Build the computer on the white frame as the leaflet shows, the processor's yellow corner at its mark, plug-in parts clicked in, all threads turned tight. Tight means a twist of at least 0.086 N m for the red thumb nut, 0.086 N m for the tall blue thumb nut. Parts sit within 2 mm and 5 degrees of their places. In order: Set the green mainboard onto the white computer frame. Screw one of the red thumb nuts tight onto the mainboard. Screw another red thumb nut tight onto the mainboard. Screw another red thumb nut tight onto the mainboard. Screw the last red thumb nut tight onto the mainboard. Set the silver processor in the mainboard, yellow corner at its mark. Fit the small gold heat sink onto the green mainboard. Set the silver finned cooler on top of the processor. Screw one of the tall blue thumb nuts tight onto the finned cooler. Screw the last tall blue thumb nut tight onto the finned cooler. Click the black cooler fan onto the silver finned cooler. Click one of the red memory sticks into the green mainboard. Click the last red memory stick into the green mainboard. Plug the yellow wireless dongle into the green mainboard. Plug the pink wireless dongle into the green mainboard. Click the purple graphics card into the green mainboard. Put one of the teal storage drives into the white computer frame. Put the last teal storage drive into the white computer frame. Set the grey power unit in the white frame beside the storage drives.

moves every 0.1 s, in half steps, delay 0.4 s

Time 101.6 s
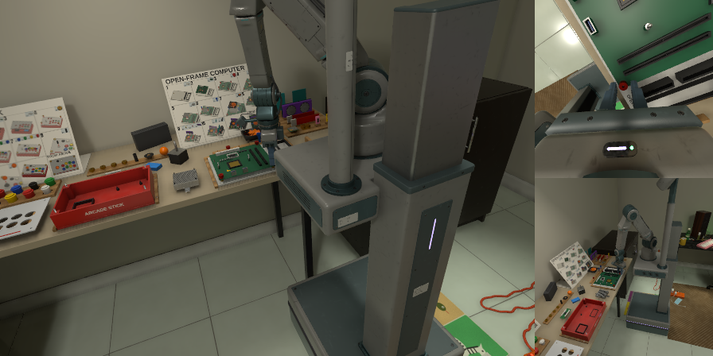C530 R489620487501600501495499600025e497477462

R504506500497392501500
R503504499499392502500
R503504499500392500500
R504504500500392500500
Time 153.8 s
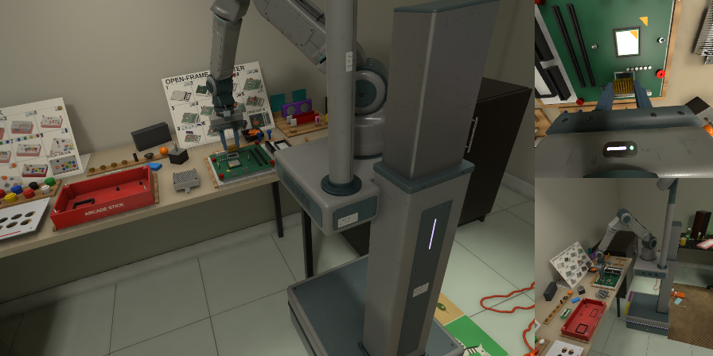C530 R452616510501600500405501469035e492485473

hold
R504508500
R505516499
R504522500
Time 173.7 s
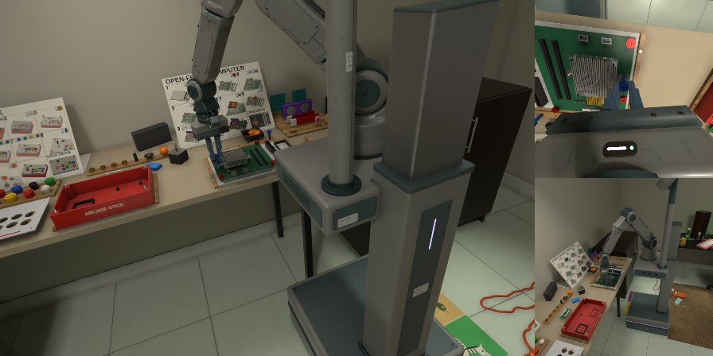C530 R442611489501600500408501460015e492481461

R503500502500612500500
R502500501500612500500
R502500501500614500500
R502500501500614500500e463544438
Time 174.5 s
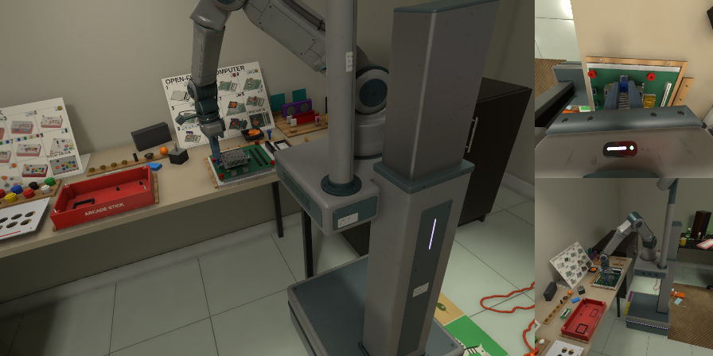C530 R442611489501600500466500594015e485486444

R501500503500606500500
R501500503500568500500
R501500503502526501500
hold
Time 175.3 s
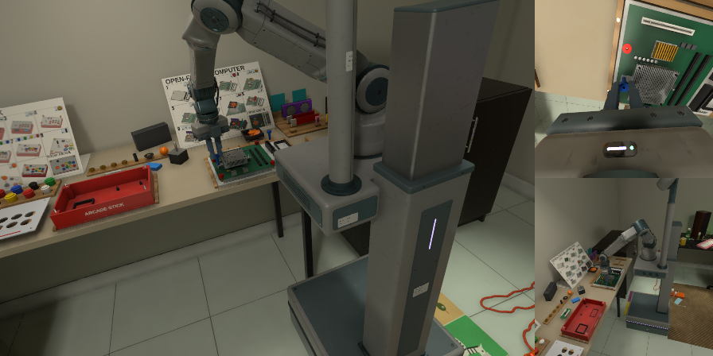C530 R442611489501600500583499556015e479495431

hold
hold
hold
R504502500500492500500
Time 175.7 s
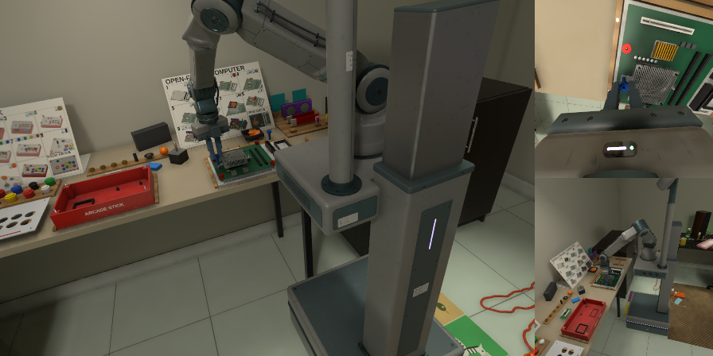C530 R442611489501600500583499556015e479495431

R504502500500454500500e490514497
R506502501500414500500
R505500503500392500500
R503500502500386500500
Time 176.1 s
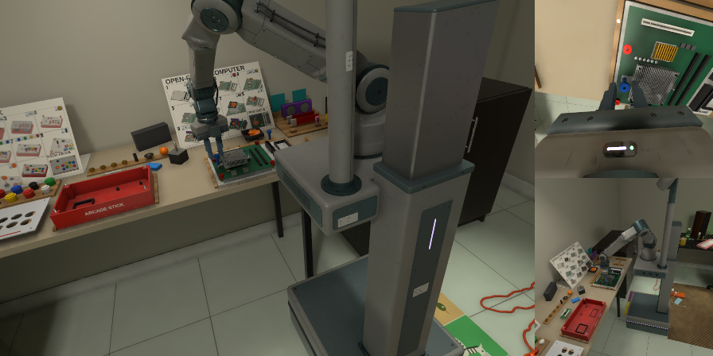C530 R442611489501600500583499556026e479495431

R503500502500386500500
R503500502499386502500
R503500502499386502500e497502524
R503500502500386500500
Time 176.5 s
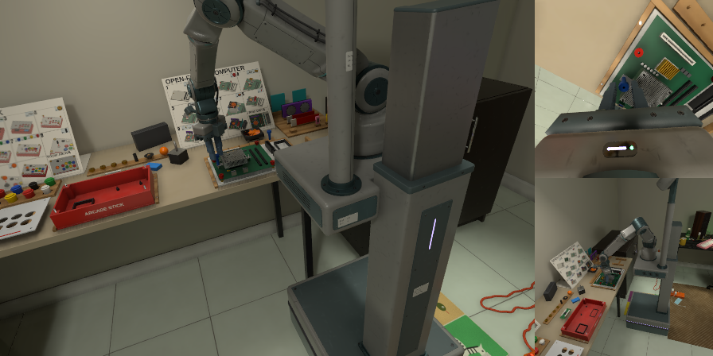C530 R442611489501600500545499589026e481491435

R502502501500388500500
R502502504500388500500
R502500504500388500500
R502500501500386500500
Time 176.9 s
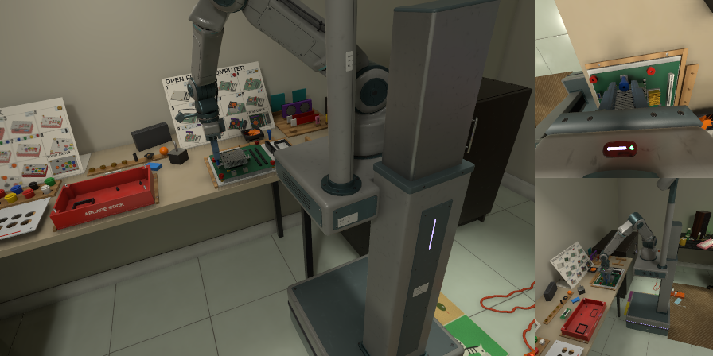C530 R443611489500600500465500594026e485486444

R502500501498386499500
R503502502498388499500
R502502501500388500500
R502502501500386500500
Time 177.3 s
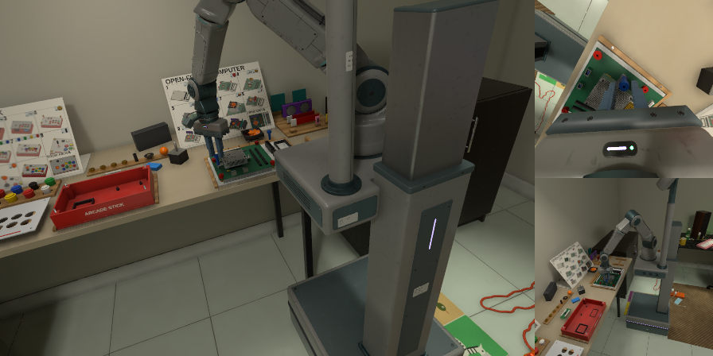C530 R442611489501600501408500540026e488483452

R502502501500386500500
R503502502500388500500
R503502499500388500500
R503500499498388499500
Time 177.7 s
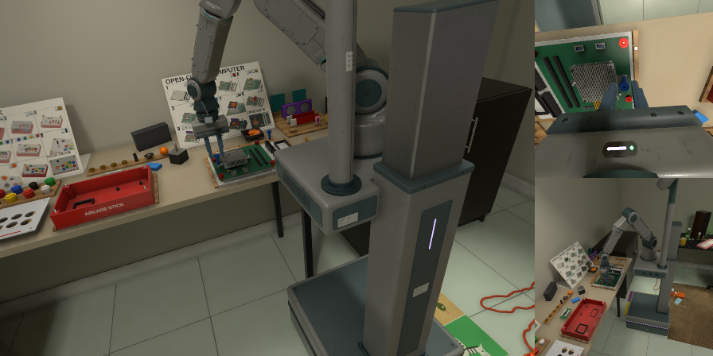C530 R442611489501600500408501460026e492481460

R502500501498388499500
R503502502500386500500e489520526
R504502500499386502500
R503502499500388500500
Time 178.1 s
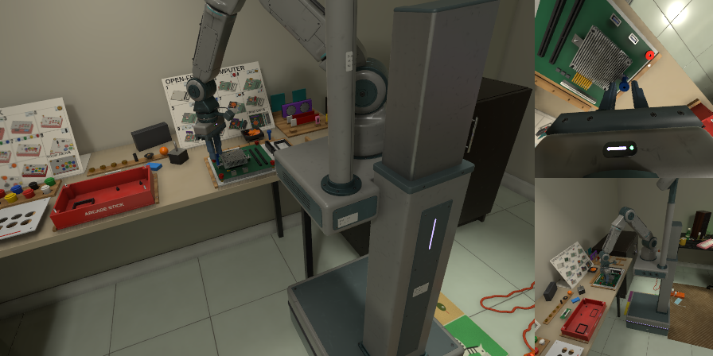C530 R442611489501600500466501406026e495480468

R503502502500388500500
R502502501500386500500
R502502501500386500500
R502502501500388500500
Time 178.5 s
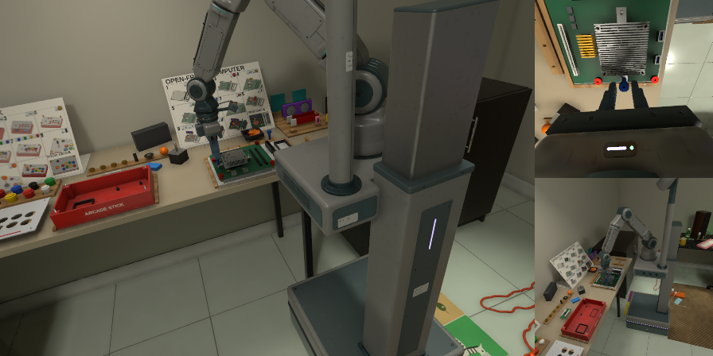C530 R442611489501600500546500411026e498480476

R504502500498388499500e489528530
R504502500498388499500
R504500500499388502500
R503502502499386502500
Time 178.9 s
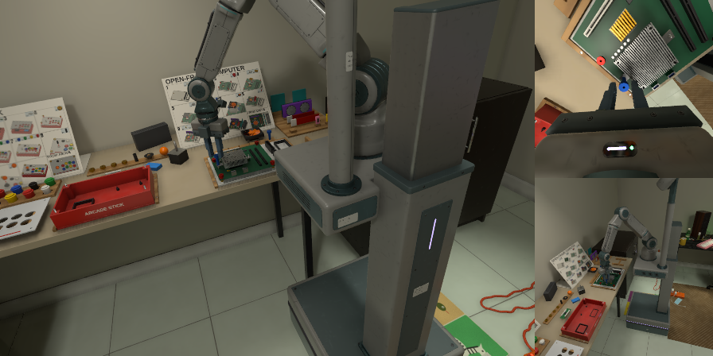C530 R442611489501600500596499472026e501482484

R503502502500386500500
R502502501500388500500
R502502501500388500500
R503502502499394502500
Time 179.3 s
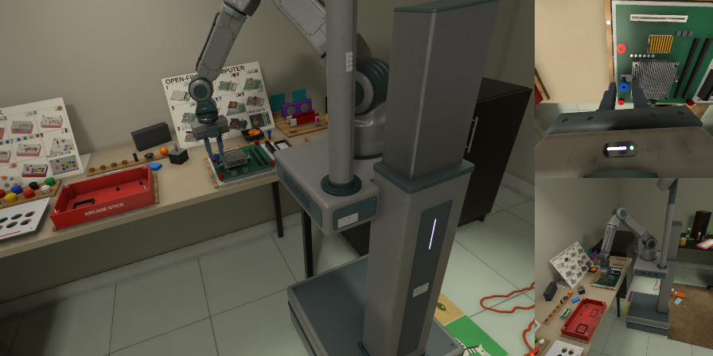C530 R442611488501600500587499550026e504484492

R503502502499432502500
R503502502500474500500
hold
hold
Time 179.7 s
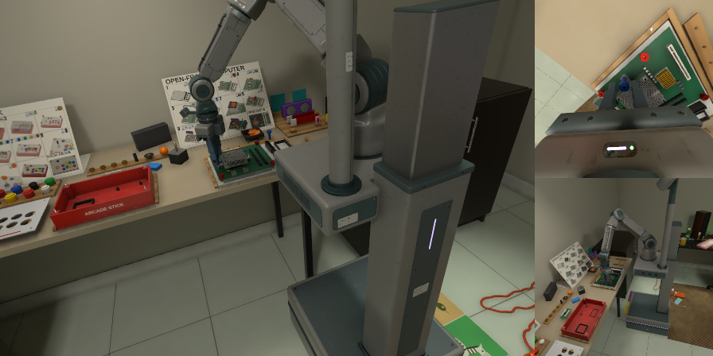C530 R442611488501600500523500597026e508489501

R502500501499500502485
hold
R502500501500500500500
hold
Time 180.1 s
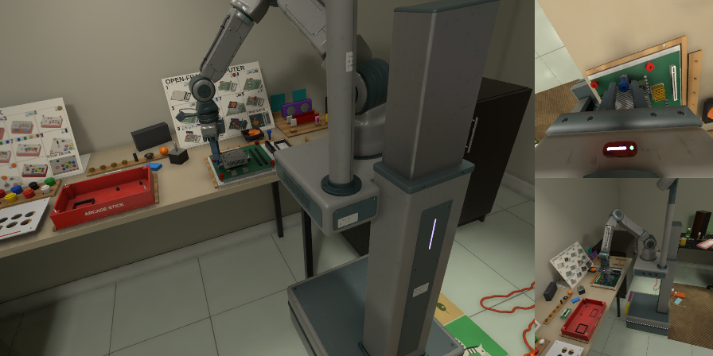C530 R442611489501600500492500600026e509491504

hold
hold
hold
R503502502500500500494
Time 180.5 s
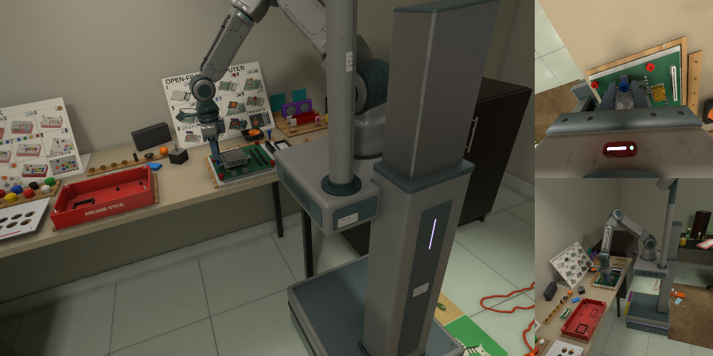C530 R442611489500600500492500600026e509490504

R503502502500508500500
R503502499500546500500
R503502499500586500500
R503502499500608500500
R502502501500612500500e455496451
R502502501500614500500
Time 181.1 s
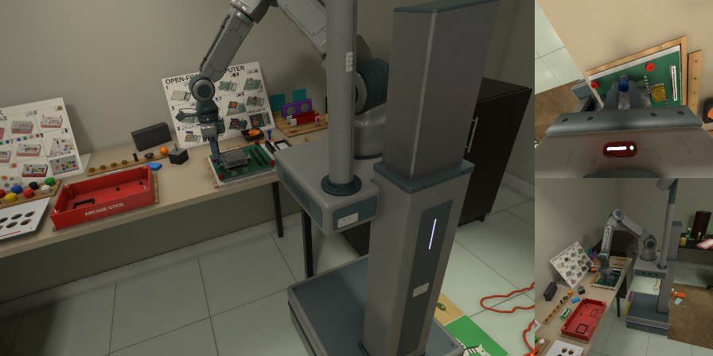C530 R442611489501600500494500600017e509490504

R502502501500614500500
R502502501500614500500
R502502501500612500500
R502502501500612500500
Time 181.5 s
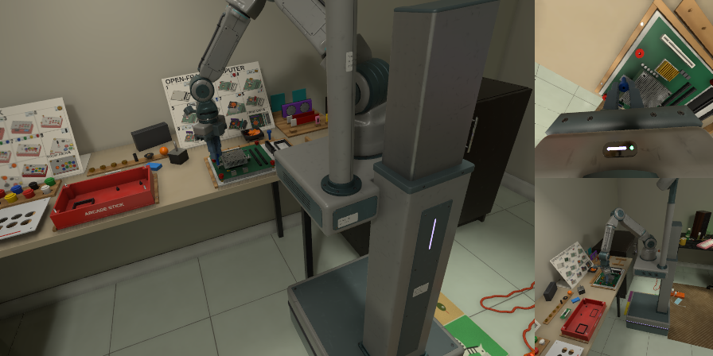C530 R442611489501600500559500580017e506486497

R502502501500614500500
R501502503500614500500
R502502504500612500500
R502502504500612500500e457510448
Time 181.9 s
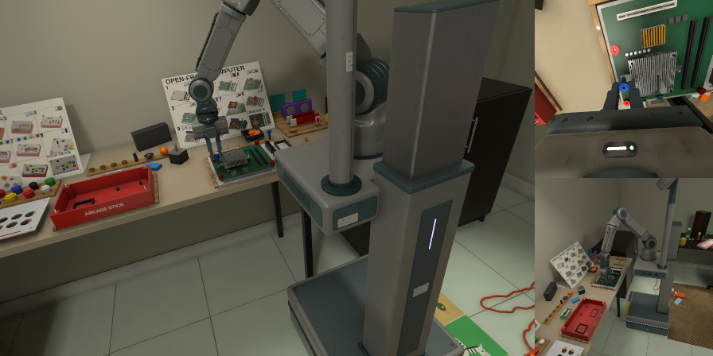C530 R442611489501600499599499512017e503483489

R502502504500614500500
R503502502500614500500
R503502502500612500500
R503502502501612498500
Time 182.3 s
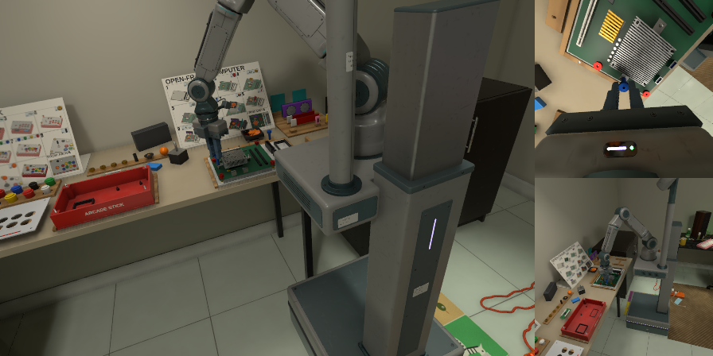C530 R442611489501600499577499436017e500481481

R503502502501614498500
R503502502500614500500
R503502502500612500500
R503502502500612500500
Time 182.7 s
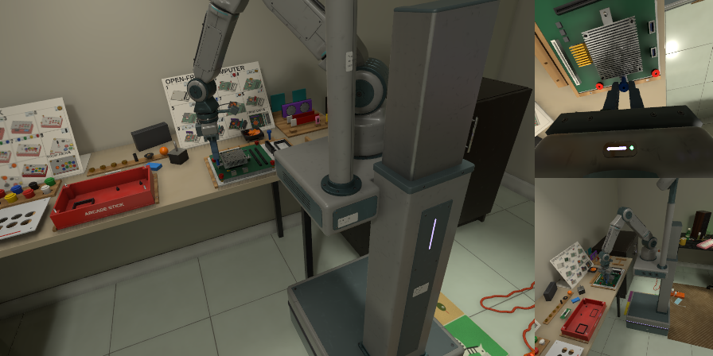C530 R442611489500600500506500400017e496480472

R503502502500612500500
R503502502500614500500
R503502502500614500500e461528441
R503502502500612500500
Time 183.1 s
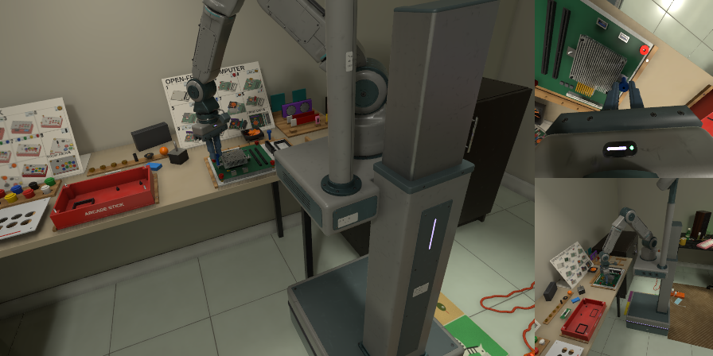C530 R442611489501600500431501427017e493481465

R503502502500612500500
R503502502500614500500
R504502500500614500500
R504502500500612500500
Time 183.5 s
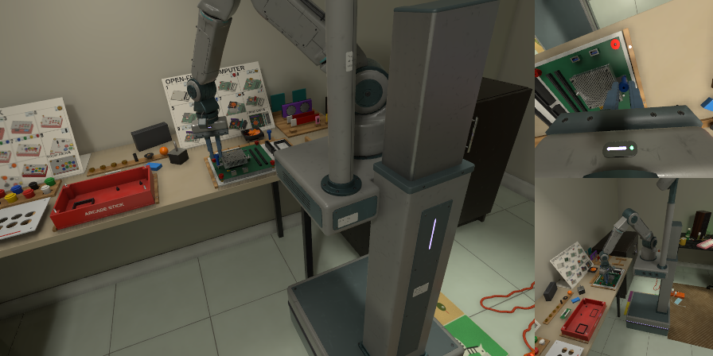C530 R442611489501600500400501500017e490482457

R504502500501612498500
R503502502501614498500e463548438
R502502501500614500500
R502502501500612500500
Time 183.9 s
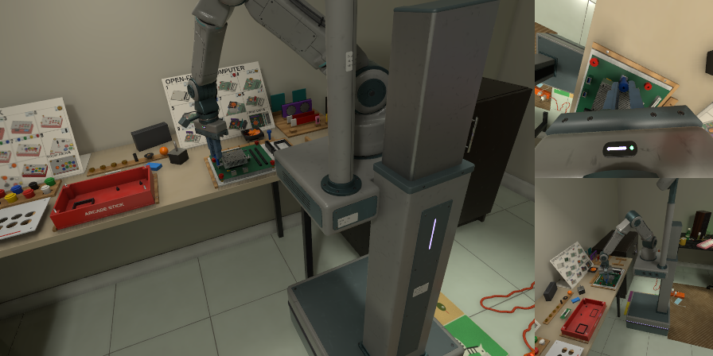C530 R442611489500600500432501573017e486485448

R502502501500612500500
R502502501500614500500
R502502501500606500500e469554446
R502502501502568501500
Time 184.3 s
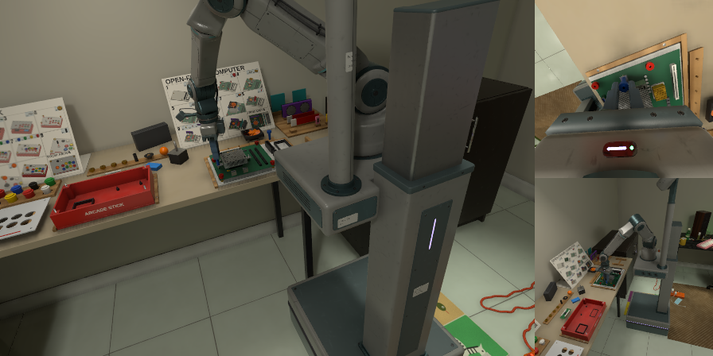C530 R442611489501600500506500600017e483489439

hold
R502502501500504500500
hold
hold
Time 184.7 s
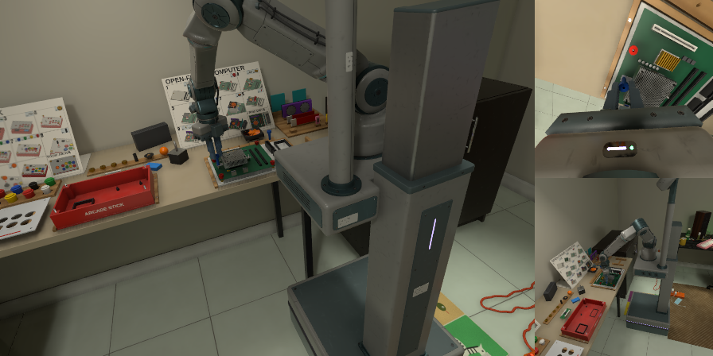C530 R442611489501600500576500566017e480494431

R502502501500500500510
hold
hold
hold
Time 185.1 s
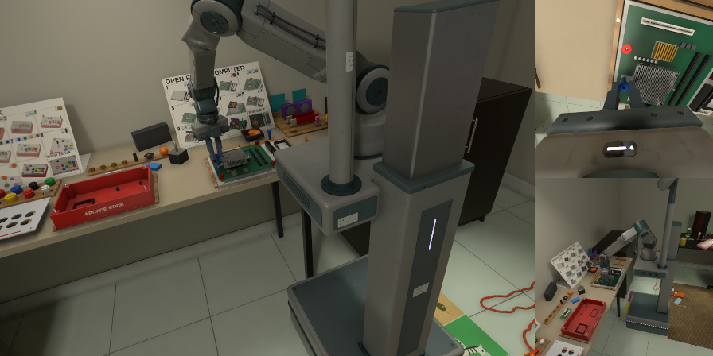C530 R442611489501600500583499556017e479496430

R503500502500492500500
R503500502500456500500
R505500503500416500500
R505500503500396500500
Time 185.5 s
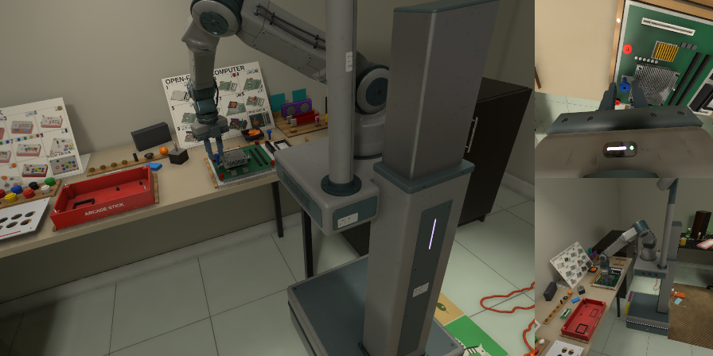C530 R442611489501600500583499556027e479496430

R503500502500392500500
R502500501499390502500
R503500502499390502500
R505500503500390500500
